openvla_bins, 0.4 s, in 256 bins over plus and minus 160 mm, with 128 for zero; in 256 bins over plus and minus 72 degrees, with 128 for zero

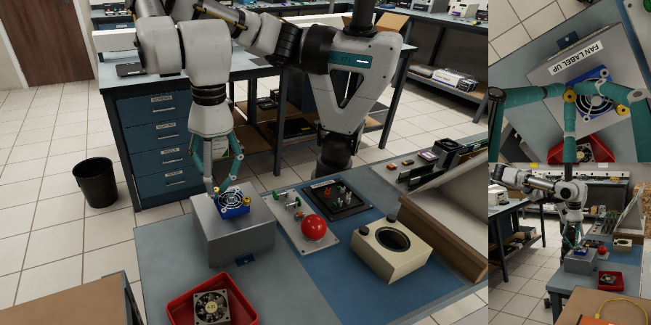R -60 57 639, 0 82 57, 81 33 -49, 12, tips 0 -12 199, 10 6 199, -12 7 199. Camera 531, 0 -83 -56

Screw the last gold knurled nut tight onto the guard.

128 128 128 128 145 140 1 128 128 128 128 128 128 128 128 128
